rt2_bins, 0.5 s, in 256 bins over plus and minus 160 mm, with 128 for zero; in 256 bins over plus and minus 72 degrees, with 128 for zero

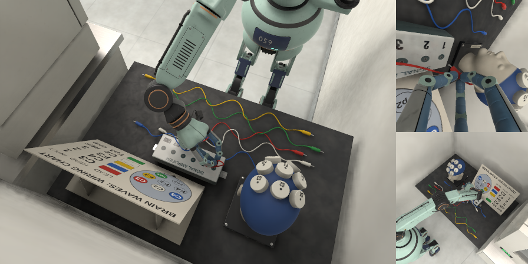R 658 -16 123, 22 74 -64, 12 63 76, 6, tips 0 -18 146, 8 0 144, -7 0 144. Base. Camera 897 37 839, -39 -17 -91, -39 92 -1

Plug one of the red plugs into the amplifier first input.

0 129 127 124 129 127 128 249 128 128 128 128 128 128 128 128 128 128 128 128
